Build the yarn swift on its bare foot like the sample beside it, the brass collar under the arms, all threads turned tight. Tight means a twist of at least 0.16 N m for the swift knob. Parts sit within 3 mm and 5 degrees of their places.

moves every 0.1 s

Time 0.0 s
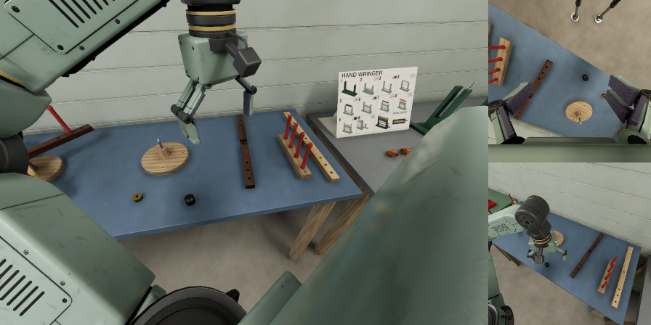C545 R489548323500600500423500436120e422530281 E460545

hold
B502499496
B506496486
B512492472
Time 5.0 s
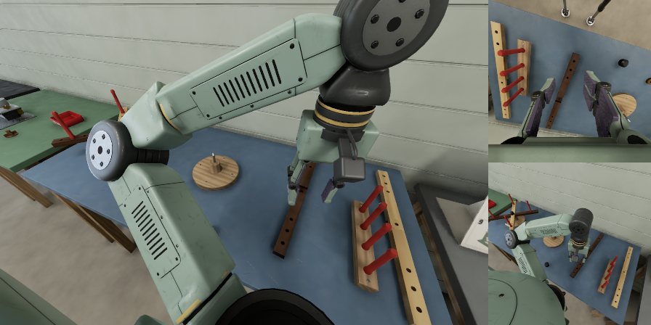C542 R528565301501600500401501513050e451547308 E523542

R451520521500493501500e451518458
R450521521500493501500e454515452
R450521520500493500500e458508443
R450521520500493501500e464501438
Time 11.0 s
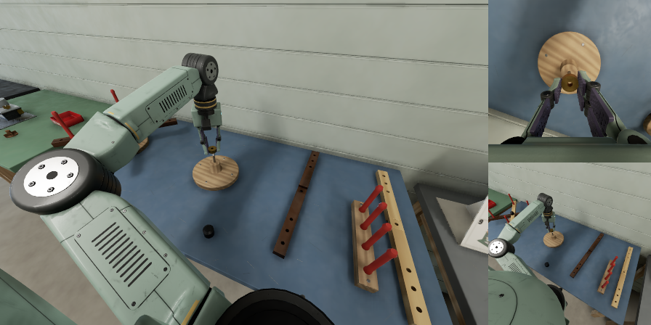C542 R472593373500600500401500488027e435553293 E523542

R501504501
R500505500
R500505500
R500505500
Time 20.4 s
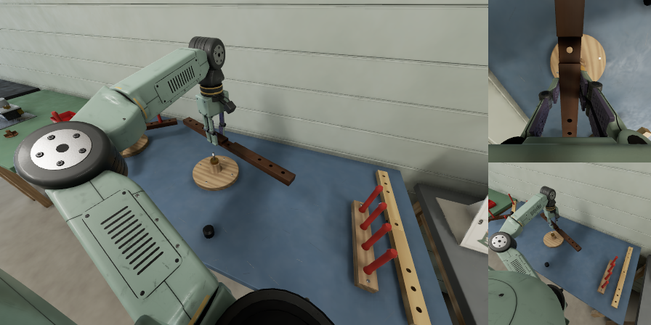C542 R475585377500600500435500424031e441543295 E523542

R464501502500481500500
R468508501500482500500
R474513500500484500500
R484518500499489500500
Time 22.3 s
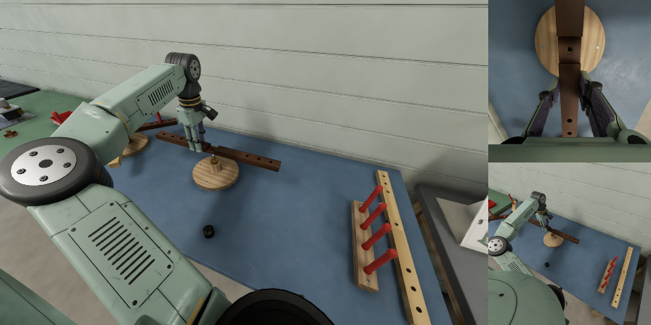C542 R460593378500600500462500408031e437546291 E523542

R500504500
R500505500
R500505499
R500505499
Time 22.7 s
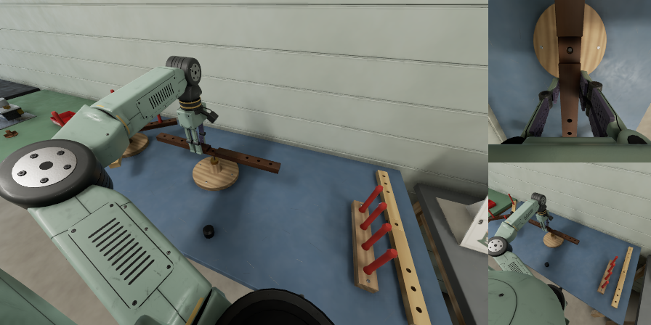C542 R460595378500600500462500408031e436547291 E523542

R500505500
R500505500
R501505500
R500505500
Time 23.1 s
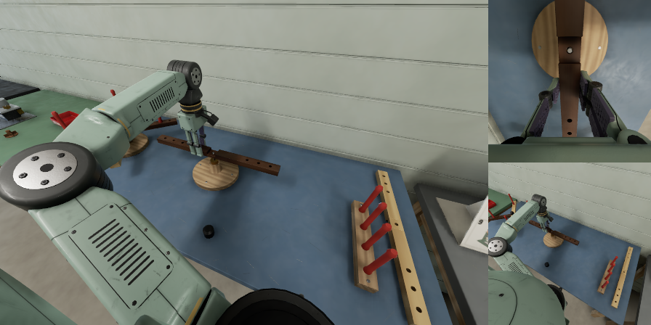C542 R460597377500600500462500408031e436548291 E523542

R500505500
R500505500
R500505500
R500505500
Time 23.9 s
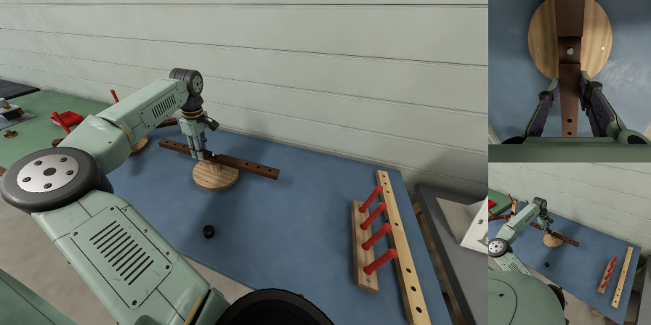C542 R460603378500600500462500408031e435551291 E523542

hold
R500501500500500500517
hold
hold
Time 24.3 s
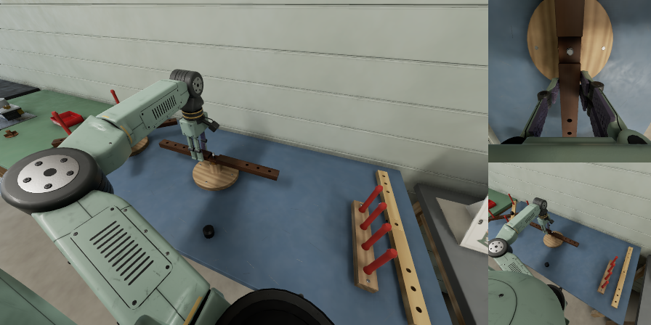C542 R460603378499600500462500408038e435551291 E523542

hold
hold
hold
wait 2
R500490499
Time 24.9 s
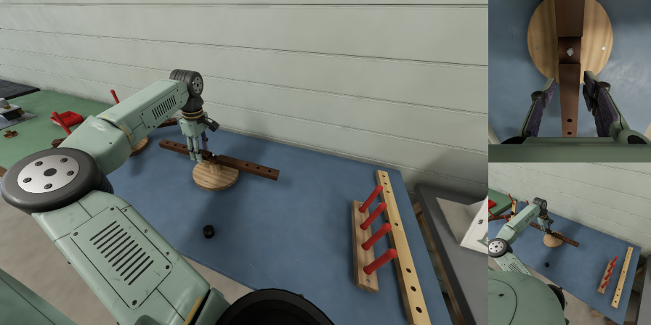C542 R460603378500600500462500408048e435551291 E523542

R502478499
R510464495500496500500
R521460489500491500500e507482498
R533462483500487500500e506485498
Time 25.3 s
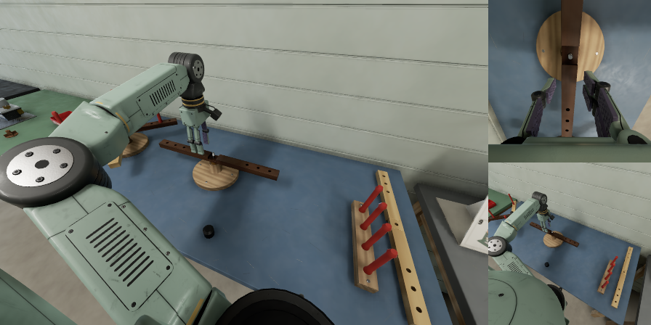C542 R464590375500600500467500406048e437545291 E523542

R541469479500485500500e504491499
R546476477500485500500e503498503
R549480475499485499500e504500505
R550485474499485499500e506496506
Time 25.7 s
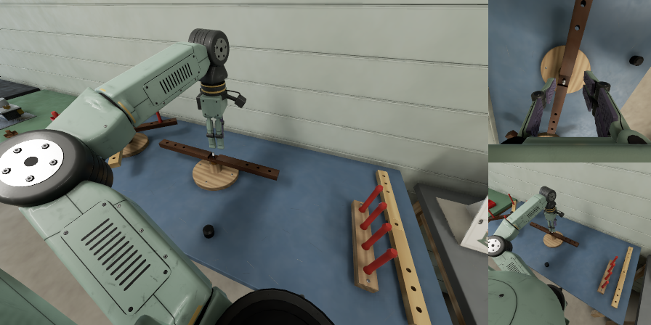C542 R482579366500600501488501401048e438543291 E523542

R550487475499485500500e508495508
R551488474500485500500e510495510
R551490474500485499500e512497513
R551492474499485499500e514498516
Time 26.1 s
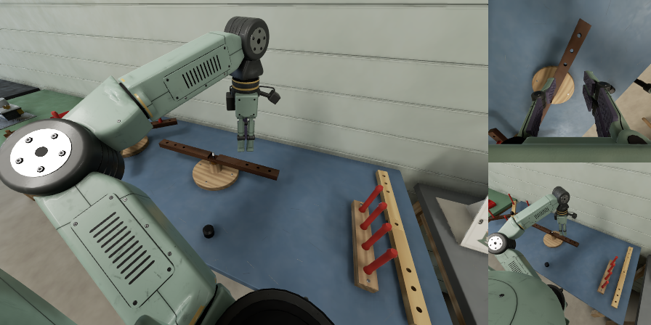C542 R503574355499600501510501400048e442540294 E523542

R552493474499485499500e517493515
R553494474499485499500
R552494473500485499500
R552496473500486499500e524491517
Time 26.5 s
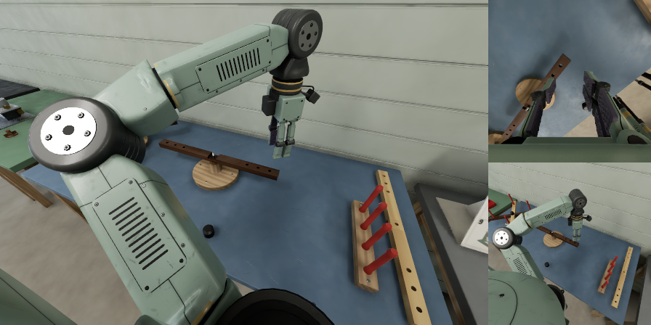C542 R525571344499600500531501405048e450535299 E523542

R551497474500486499500e526502526
R552499475499485499500e530502527
R551500475499485500500e534499524
R551501474500485500500e537499523
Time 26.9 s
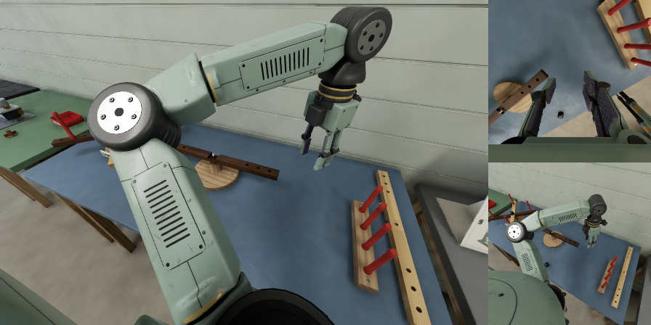C542 R546571333499600500550500413048e463534310 E523542

R552502473500485499500e540503525
R551503474500485499500e543506525
R551505474500485499500e545504521
R551508474500485499500e547504517
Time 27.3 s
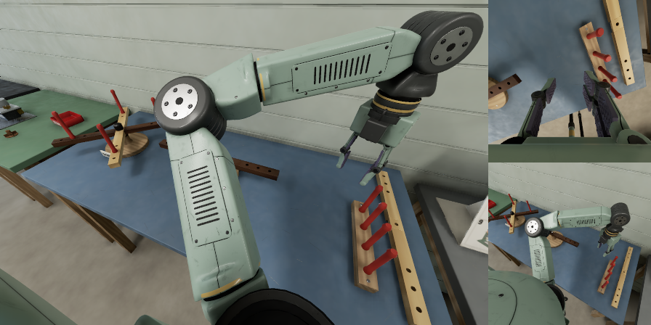C542 R567572322499600500567501426048e481535319 E523542

R551510474500485499500e549503514
R551513474500485499500e551508514
R549516476500485499500e549509511
R548522476500485499500e547506506
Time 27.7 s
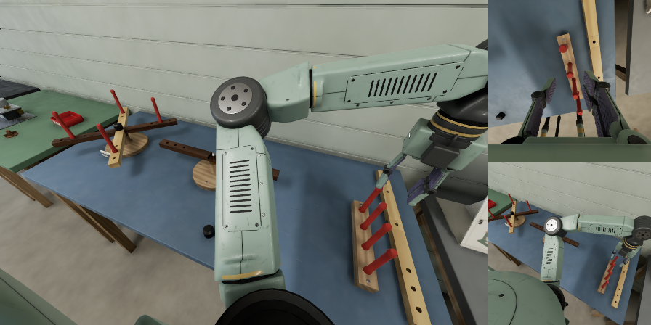C542 R588577311500600500581500442048e502538324 E523542

R544528478500485499500e544511505
R538537480500487499500e539521507
R530545485500488499500e531524507
R519551491500491500500
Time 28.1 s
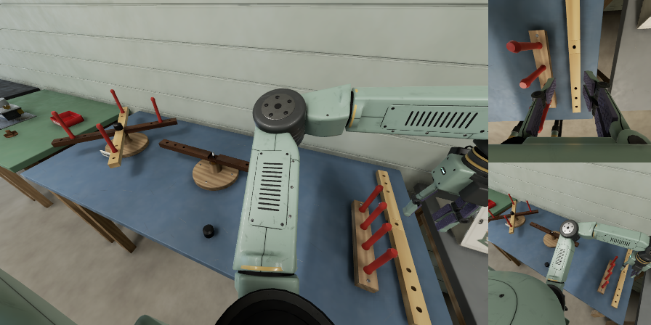C542 R605592303499600500591501459048e519544327 E523542

R508550497500495499500
R502543500
R500530501
R500516500
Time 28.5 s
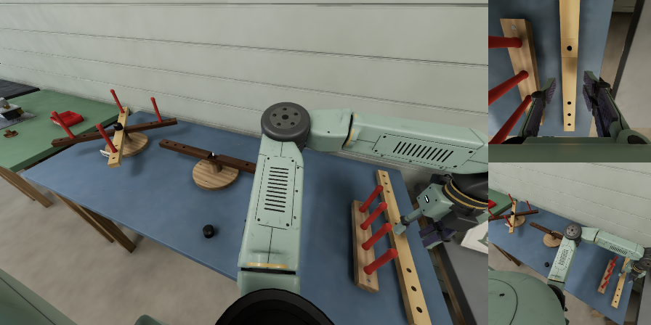C542 R607609302500600500593500463048e521551329 E523542

R499506500
hold
hold
hold
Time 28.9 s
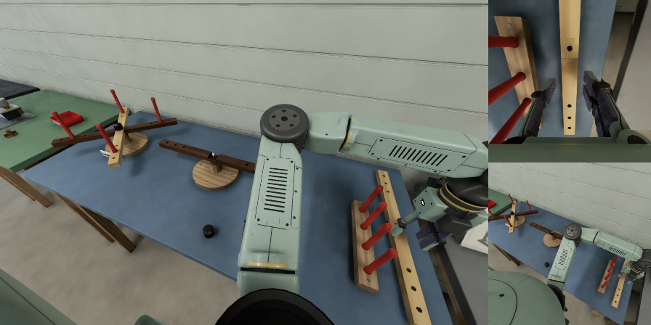C542 R607610302500600500593500463048e521552329 E523542

R500510501
R499520502
R499525501
R500522500500500500472
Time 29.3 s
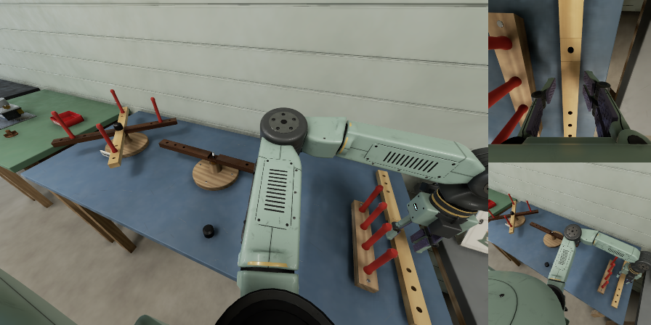C542 R606617302500600500593500463048e520555330 E523542

R500514500
R500506500
hold
hold
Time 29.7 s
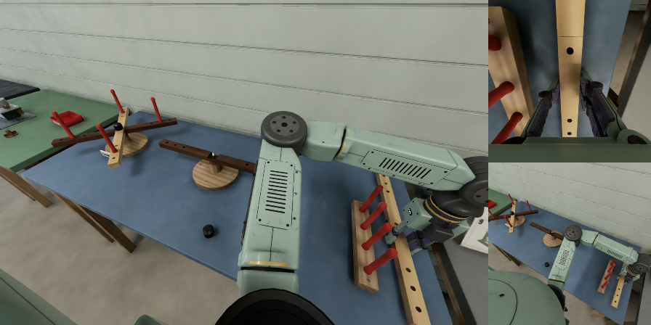C542 R607621302500600500593500463032e521556330 E523542

hold
hold
hold
hold
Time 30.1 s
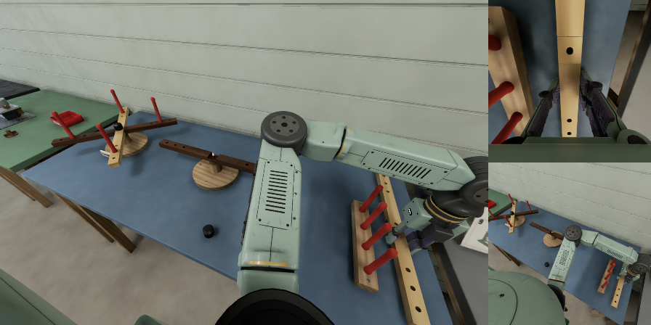C542 R607621302500600500593500463031e521556330 E523542

hold
R500490500
R500478500
R500462500
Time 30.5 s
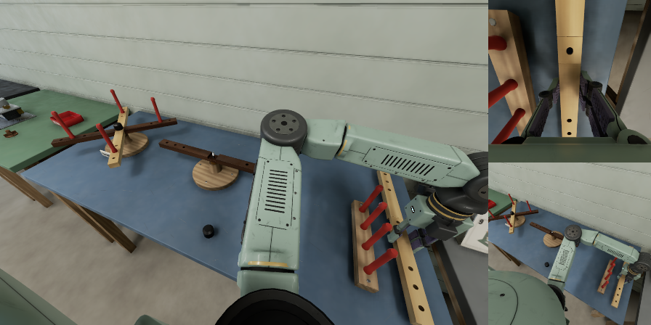C542 R607617302500600500593500463031e520554330 E523542

R499452500
R499446501
R496446502e498480493
R488448505
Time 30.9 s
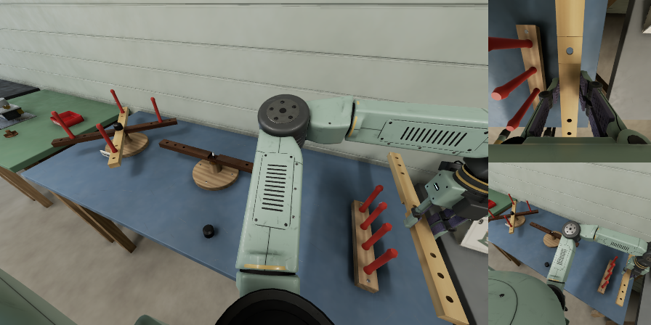C542 R606596302500600500593500463031e519545327 E523542

R478453509
R467460513
R459469517
R453478520
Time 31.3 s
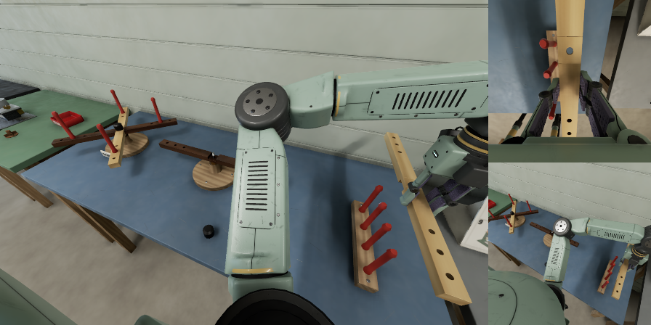C542 R594579307501600500593499463031e507540326 E523542

R450484521
R449489521e453508498
R449493521
R448497522
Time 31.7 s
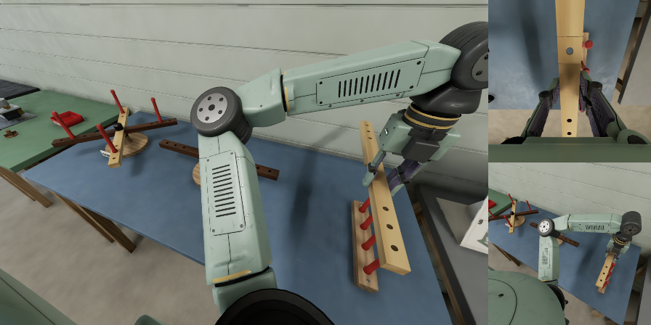C542 R573574316501600500593499462031e488542325 E523542

R447499522500500501500e450506486
R449501521e451501481
R448502521e452502478
R448503521e453500474
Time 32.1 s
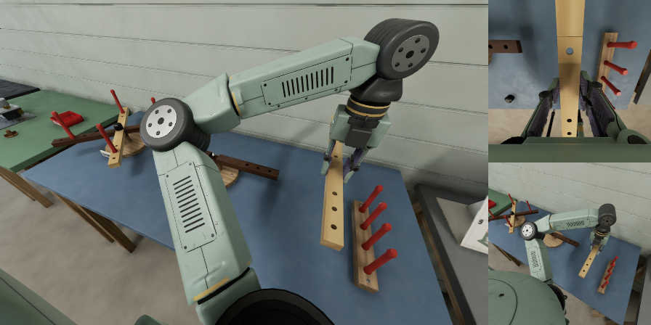C542 R552574325500600500593500462031e467545318 E523542

R447504522e456505474
R447504522e459502471
R449506521e464501470
R450506521e467497467
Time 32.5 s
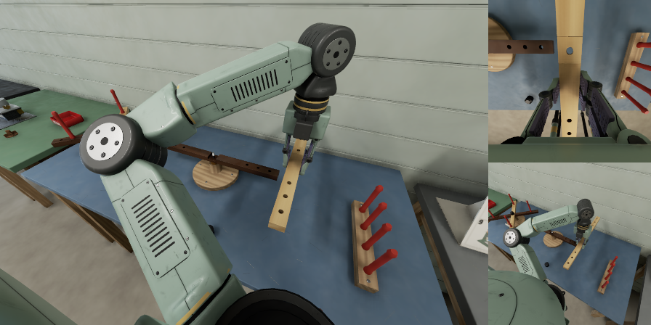C542 R530576334500600500593499462031e450546306 E523542

R449507521e470498467
R450507521e474505473
R450509520e478504474
R449510521e480501473
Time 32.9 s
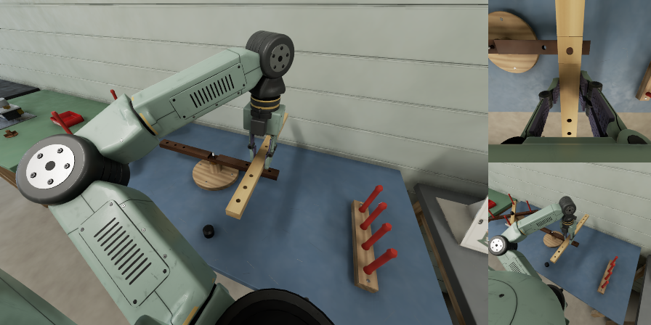C542 R509579343501600500593499462031e438547294 E523542

R450509521e483505478
R449510521e485509482
R451512520e489501481
R450513520e491499482
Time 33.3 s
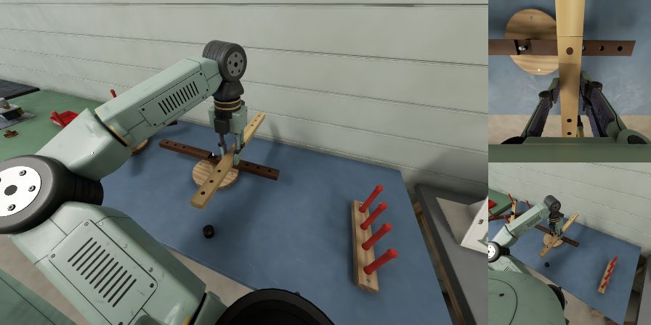C542 R488584351501600499593499462031e432549285 E523542

R452513520501501501500e492505488
R456516519
R465517515
R479517509
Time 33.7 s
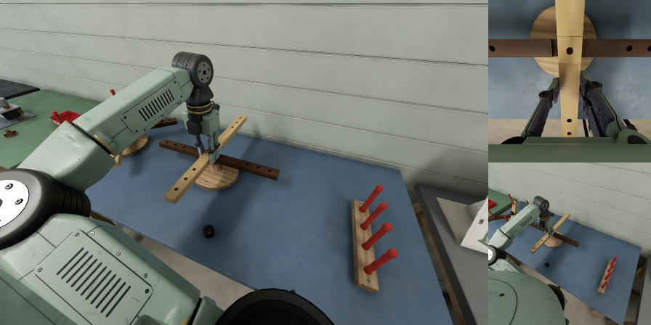C542 R470591359500600499592500461031e429552282 E523542

R491516504
R499510501
hold
hold
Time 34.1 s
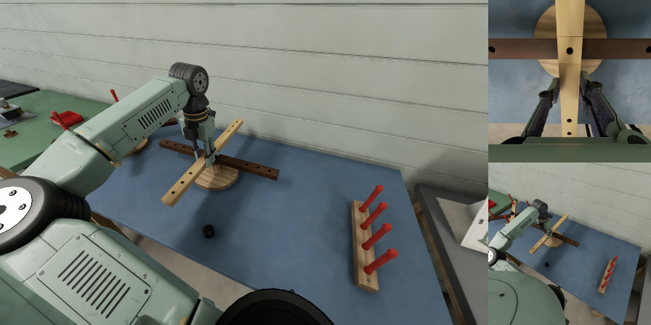C542 R467595360499600500592500461031e428555281 E523542

hold
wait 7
R500500500
R500501500500499499500
R500502500
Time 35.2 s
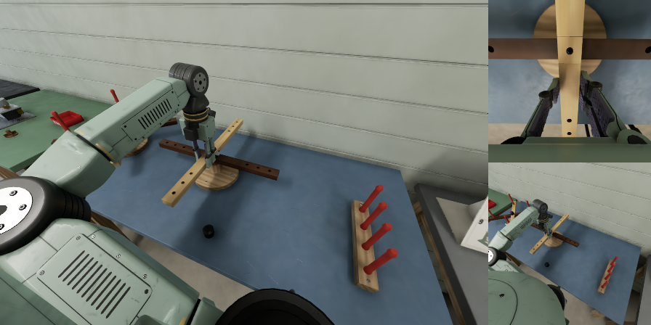C542 R467595360500600500593500462031e428555282 E523542

R500504500
R500505500
R500505500
R500505500
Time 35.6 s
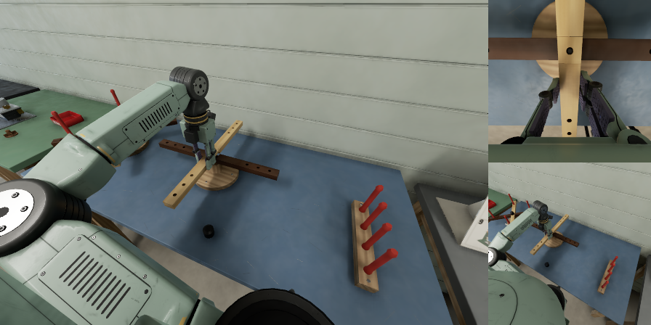C542 R467598360500600500593499462031e427556281 E523542

R500504500
R500504500
R500505500
R500505500
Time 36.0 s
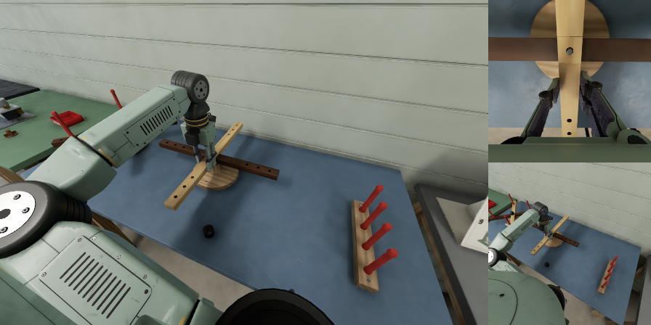C542 R467600360500600500593500462031e427557281 E523542

R500505500
R500505500
R500505500
R500504500
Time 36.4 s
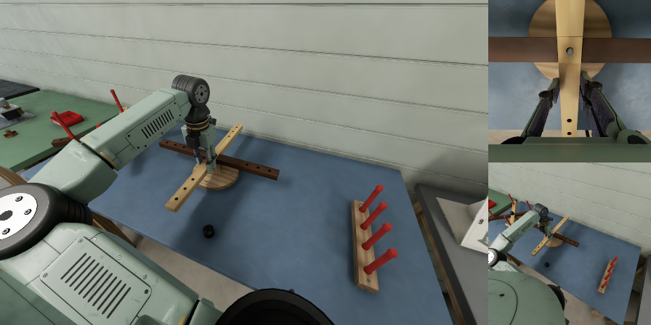C542 R467602360500600500593500462031e427558281 E523542

hold
R500501500500500500517
hold
hold
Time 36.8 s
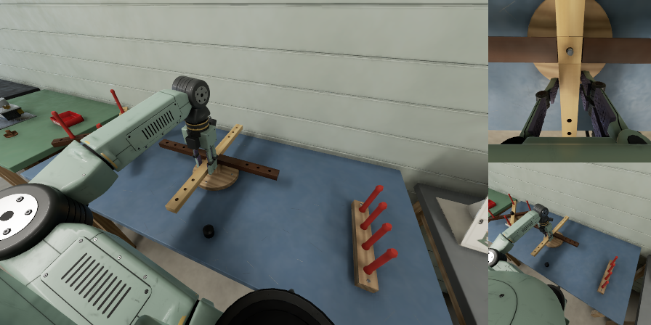C542 R467603360500600499593500462042e427558281 E523542

hold
hold
hold
hold
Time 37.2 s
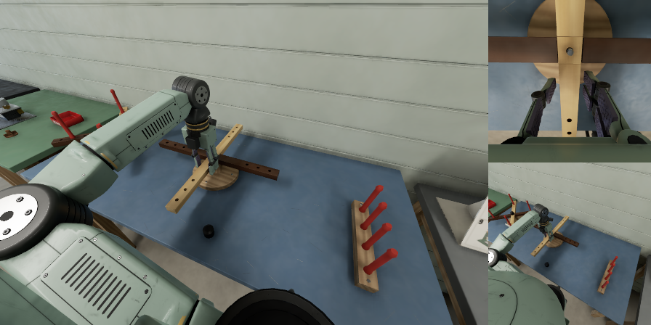C542 R467603360500600500593500462048e427558281 E523542

hold
hold
R501491499500499500500
R501481497500498500500
R502470490501495500500
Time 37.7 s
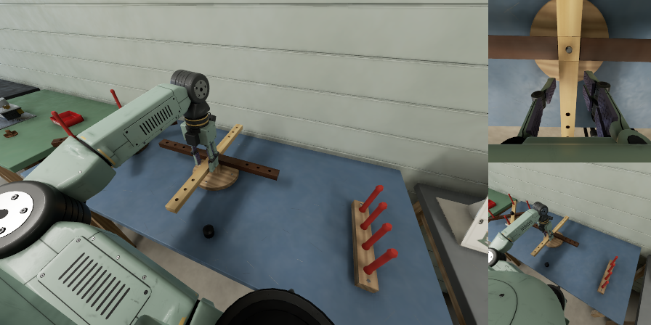C542 R468598359500600500593500464048e427557281 E523542

R502466480500491500500
R504471469500486500500
R504481463500485500500
R503492473499490500500e493502483
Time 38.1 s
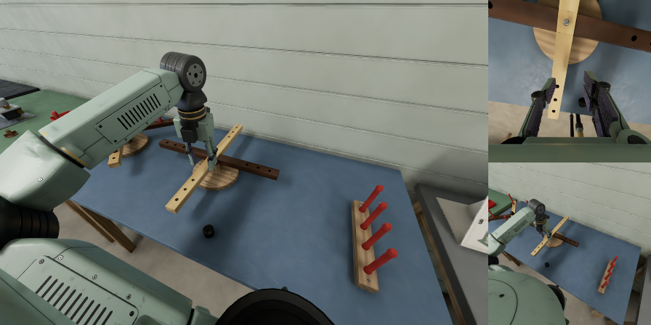C542 R469587347500600501598500482048e426550272 E523542

R501498490499496500500e495515501
R501501500e497522512
R501502492499496500500e496518504
R504504474500490500500e493510486
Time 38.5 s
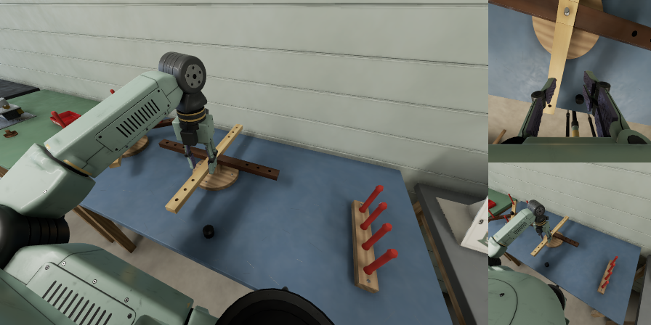C542 R470587344500600500599500485048e424557273 E523542

R505508459500484500500
R506513453500482500500
R506518454499482500500
R506523456499483499500
